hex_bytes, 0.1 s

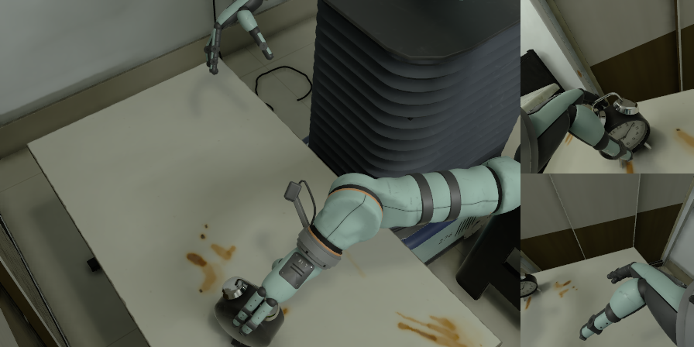R -34 684 782, 21 66 -72, -96 27 -3, 81, tips 13 -10 103, 18 89 104, 3 90 105. L -6 792 389, -41 91 5, 49 17 85, 79, tips 12 6 104, 18 -86 105, 4 -87 105. Camera 896, 0 79 62, 100 0 0

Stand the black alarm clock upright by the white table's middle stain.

8008008008008008000008008008008008008008008008008007EB7358008008000008008008008017F4805800800800
